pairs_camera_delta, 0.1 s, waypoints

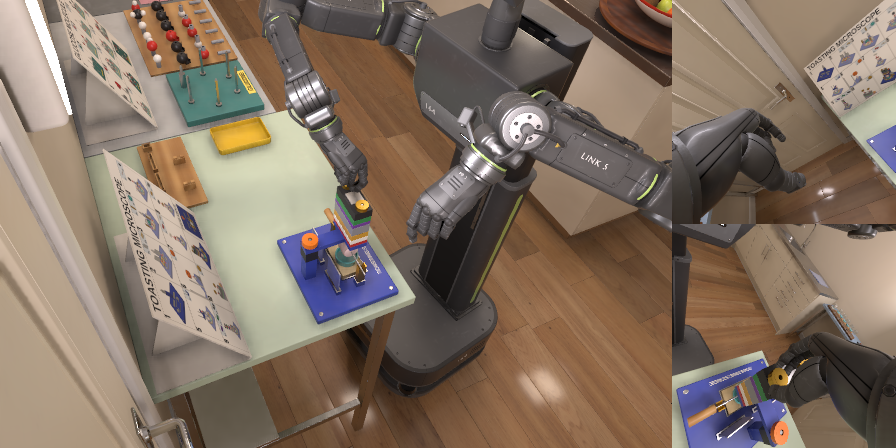R 24 -86 1120, -8 64 77, 83 47 -30, 19, tips 12 24 104, 21 55 105, 6 56 105, -8 34 53, -18 33 48. L 141 7 828, -6 64 77, 84 -38 39, 33, tips 13 -8 105, 12 -70 105, 5 -37 62, -9 -34 56, -18 -32 50. Base. Camera 1046, 6 -64 -76

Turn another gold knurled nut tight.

R: position x=+1 y=-1 z=-1 rotation rx=-3.2 ry=+27.3 rz=+32.0 grip=-14 thumb thumb_x=+2 thumb_y=+15 thumb_z=-5 index index_x=-1 index_y=-7 index_z=-2 middle middle_x=-1 middle_y=-7 middle_z=-2 ring ring_x=+0 ring_y=+0 ring_z=-2 little little_x=+1 little_y=+0 little_z=-2 | L: position x=+0 y=+0 z=+0 rotation rx=-0.1 ry=+0.0 rz=+0.0 grip=-1 thumb thumb_x=+0 thumb_y=+0 thumb_z=+0 index index_x=+0 index_y=+0 index_z=+0 middle middle_x=+0 middle_y=+0 middle_z=+0 ring ring_x=+0 ring_y=+0 ring_z=+0 little little_x=+1 little_y=+0 little_z=-1 | base forward=+0 left=+0 turn_left=+0.0
